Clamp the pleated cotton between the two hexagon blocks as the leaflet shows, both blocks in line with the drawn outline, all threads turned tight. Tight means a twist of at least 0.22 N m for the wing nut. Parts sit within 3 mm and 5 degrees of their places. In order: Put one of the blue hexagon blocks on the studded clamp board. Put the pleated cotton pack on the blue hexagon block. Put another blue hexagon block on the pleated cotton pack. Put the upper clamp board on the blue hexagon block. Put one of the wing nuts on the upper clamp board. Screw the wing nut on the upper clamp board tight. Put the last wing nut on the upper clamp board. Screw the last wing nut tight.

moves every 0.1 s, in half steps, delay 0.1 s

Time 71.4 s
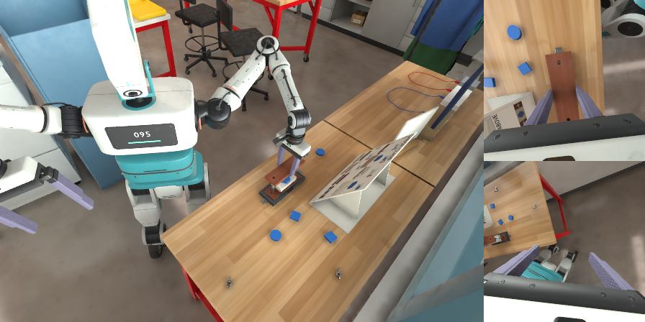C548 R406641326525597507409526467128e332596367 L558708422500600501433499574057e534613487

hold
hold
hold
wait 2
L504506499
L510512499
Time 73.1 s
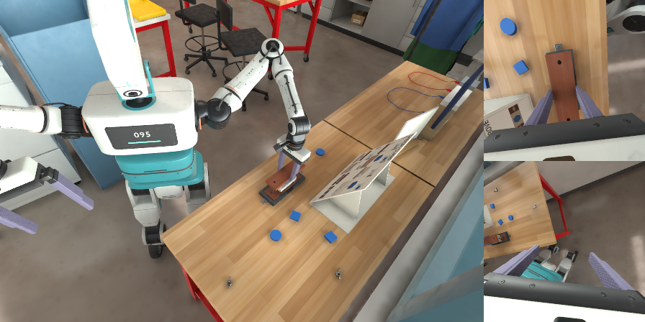C548 R406641326525597507409526467128e332596367 L560716422500600501433499574057e538615484

L500518500
hold
L500504500500500500515
hold
hold
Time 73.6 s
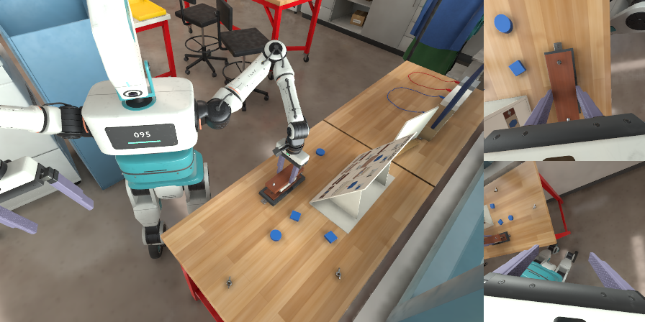C548 R406641326525597507409526467128e332596367 L560719422500600501432499574057e539615484

hold
hold
hold
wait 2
L498478498
L495456493500498500474
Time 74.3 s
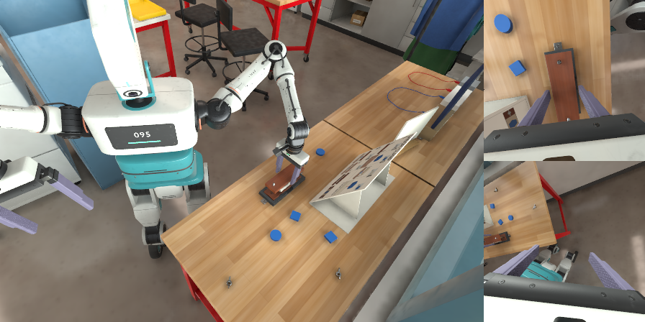C548 R406641326525597507409526467128e332596367 L560719422500600501432499574072e538615484

L484446470500494500500
L470448443500488500500
L458470423500484500500e545510462
L452494411500482502500
L449506406500482502500
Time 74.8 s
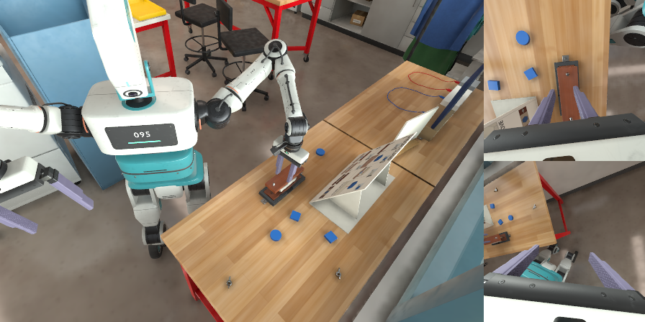C548 R406641326525597507409526467128e332596367 L553707408500600501426500567046e546615476

L449508404500480500500
L449508404498480500500
L451506406498480500500
L451506406498480500500
L449506406498482500500
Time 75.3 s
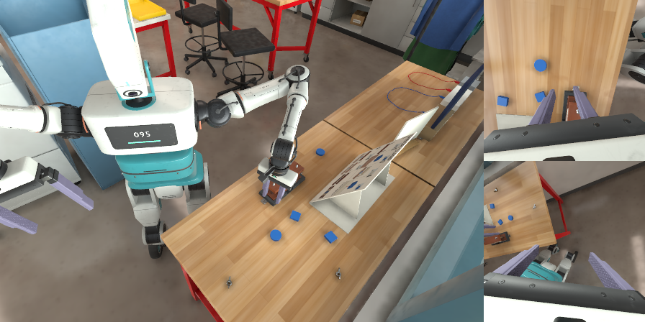C548 R406641326525597507409526467128e332596367 L539709383500600501415500552046e564632449

L449508406498482500500
L449508406500480500500
L449506406500480500500e487600373
L449506406498482500500
L447506406498482500500e465548386
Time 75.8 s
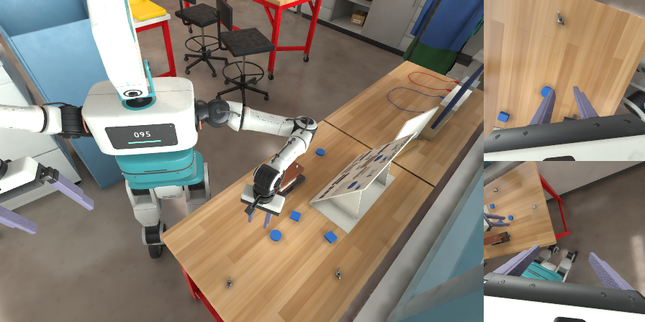C548 R406641326525597507409526467128e332596367 L525711357500600501407499536046e564661416

L447508406500482500500e464518394
L449506406498482498500e461500400
L449506406498482498500e458490407
L452514408498482500500e453496415
L454526413498482500500e448506426
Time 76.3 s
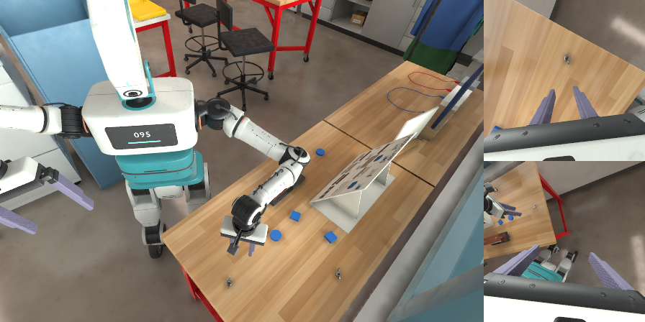C548 R406641326525597507409526467128e332596367 L511712332500600501402500519046e552662388

L465548432498486500500
L476564455496492501500
L489562477496496501500
L497546492
L500528498
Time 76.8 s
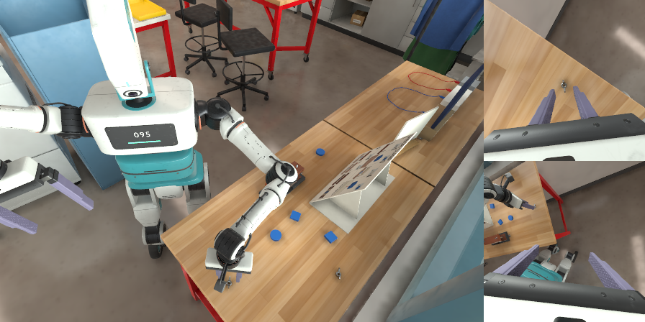C548 R406641326525597507409526467128e332596367 L504726319501600501400501509046e544668381

L500512500
L500504500
hold
hold
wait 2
L502512500
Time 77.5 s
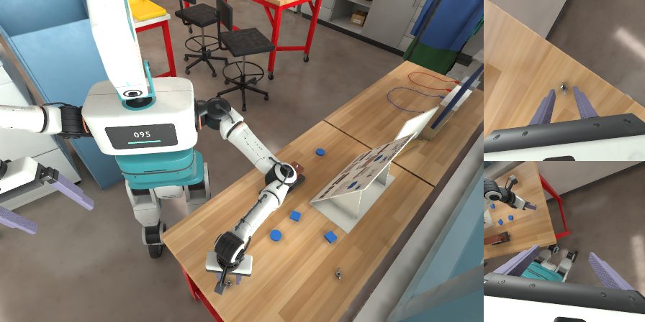C548 R406641326525597507409526467128e332596367 L504728318500600500400500510046e544668381

L502524500
L500528500
L500526500
L500522500
L500516500500502500500
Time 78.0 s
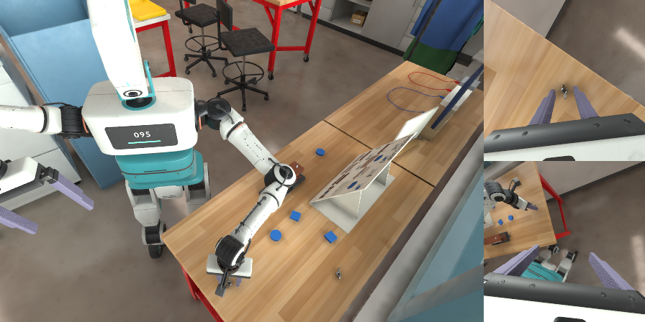C548 R406641326525597507409526467128e332596367 L504734318500600500400500509046e543671382

hold
hold
L500500500500500500460
L500500500500500500460
L500500500500500500460
hold
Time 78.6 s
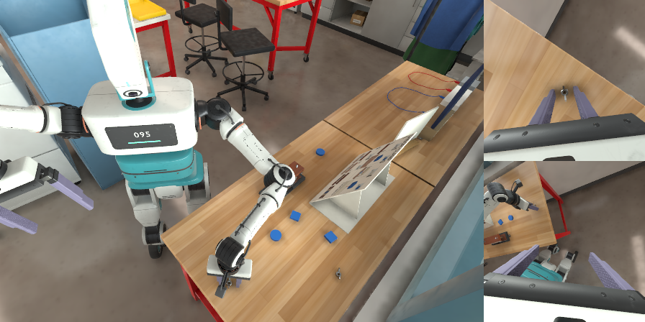C548 R406641326525597507409526467128e332596367 L504736318500600500401500510029e543671382

L500500500500500500460
hold
hold
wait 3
L501480504500498500500
L506458511500492500500
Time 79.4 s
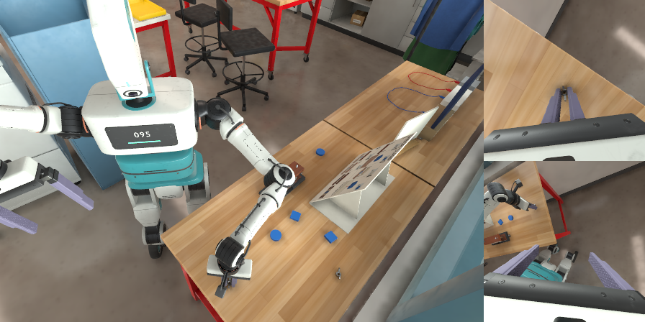C548 R406641326525597507409526467128e332596367 L504734319500600500400500510017e543671382

L519452538500478500500
L535458568500464500500
L543466585502454502500
L544472591502450502500e555476580
L544478591502450500500
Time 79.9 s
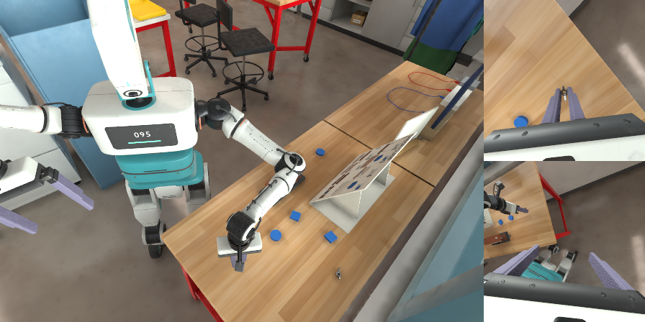C548 R406641326525597507409526467128e332596367 L513723336500600499403500476017e556666397

L546478591502450500500
L546478593502448502500
L544478593502448502500
L544478593502450502500
L544478591502450502500
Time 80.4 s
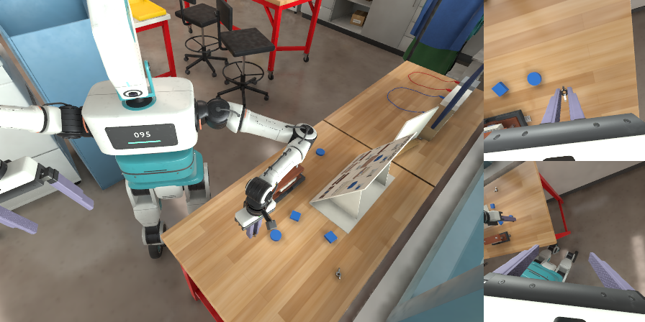C548 R406641326525597507409526467128e332596367 L526717361500600499425500434017e566654424

L544476591502450500500
L546476591502450500500
L546476591502450500500
L544478591502450502500e460414612
L544478591502450502500e448426610
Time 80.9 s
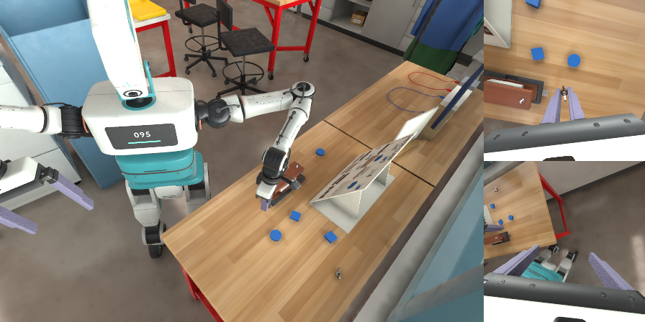C548 R406641326525597507409526467128e332596367 L538711385500600500463500407017e562631455

L546476591500450500500e435438603
L546476589500450500500
L541480585502454500500
L530492563502466500500
L519502536502480500500
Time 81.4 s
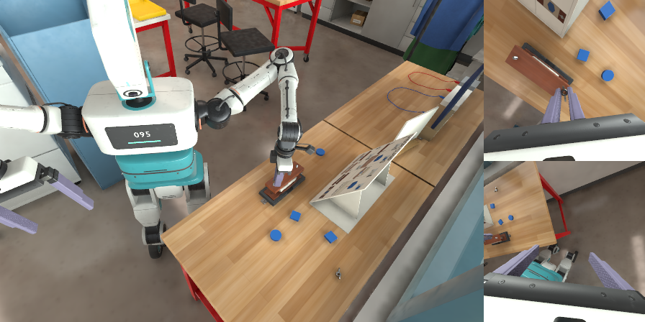C548 R405641326525597507409526467128e332596367 L549706407500600500505500400017e544617479

L511504519502490500500
L505502507
L502502502
hold
hold
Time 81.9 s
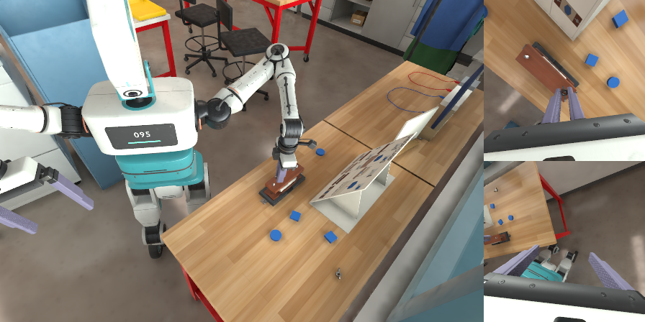C548 R406641326525597507409526467128e332596367 L551707410500600501510501400017e543616480

hold
hold
L490510499
L477520497
L477524497
L486520498
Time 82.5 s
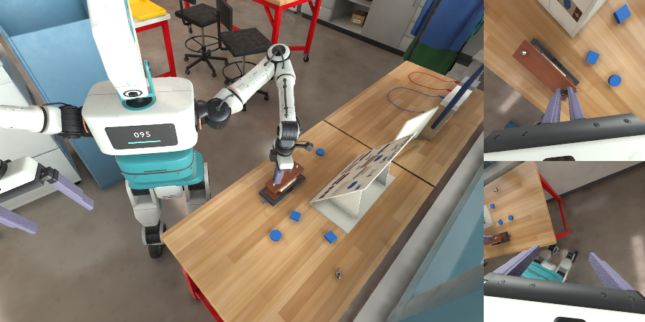C548 R406641326525597507409526467128e332596367 L547710409500600501510501400017e544616479

L492518499
L498516500
L500514500
L500512500
L500508500
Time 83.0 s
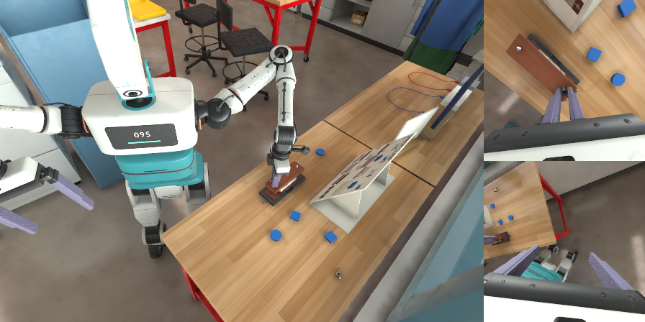C548 R406641326525597507409526467128e332596367 L546714409500600501509501400017e545617478

L500504500
L500504500500498500500
hold
hold
L500504500500524500500
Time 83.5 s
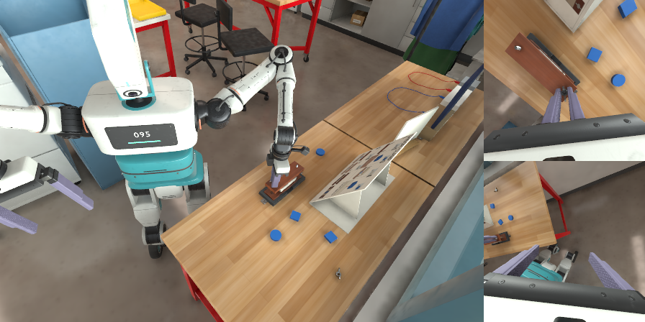C548 R405641326525597507409526467128e332596367 L546714409500600500510500401017e545617478

L500504500500550500500e502510502
L500504500500576500500
L500504500500594500500
L500504500500602500500
L500504498500604500500e504510501
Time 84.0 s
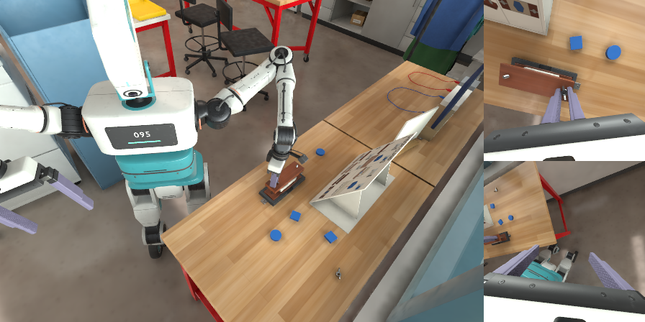C548 R405641326525597507409526467128e332596367 L546714409500600500443500418017e545618478

L500504498500604500500
L500504498500604500500
L500504500500604500500e500506500
L500504500500606502500
L500504500500606502500
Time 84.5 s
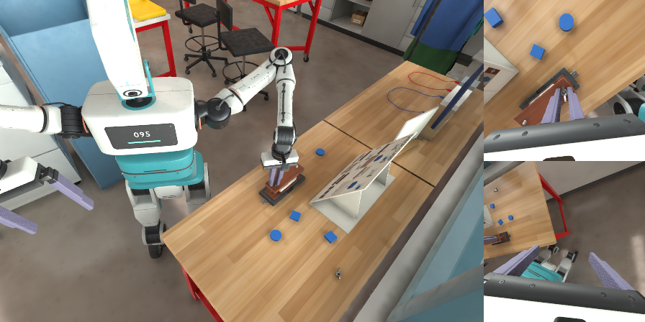C548 R405641326525597507409526467128e332596367 L547715409500600500400500501017e546619479

L500504498500604500500e504508499
L500504498500604500500
L498504498500604500500
L498504500500604500500e500508502
L498504500500604502500
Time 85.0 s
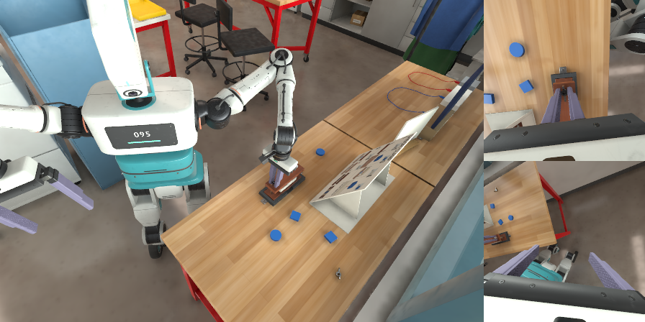C548 R406641326525597507409526467128e332596367 L547715409501600500444500583017e546621479

L498504500500604502500
L498504500500604502500
L498504500500604500500e500506502
L498504500500604500500
L498504500502604502500e506508497
